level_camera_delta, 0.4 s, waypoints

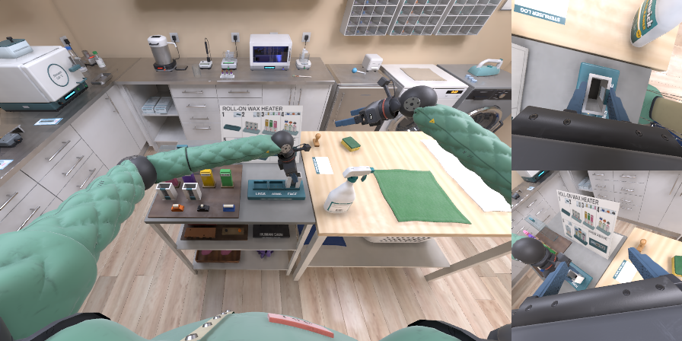R 342 410 633, -58 60 55, 72 6 69, 110. L 172 661 559, 37 93 -1, -1 0 -100, 36. Base. Camera 1671, 0 74 67, 100 0 0

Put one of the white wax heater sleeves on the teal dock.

R500500500500500500500 L500500500500500500518 B500500500
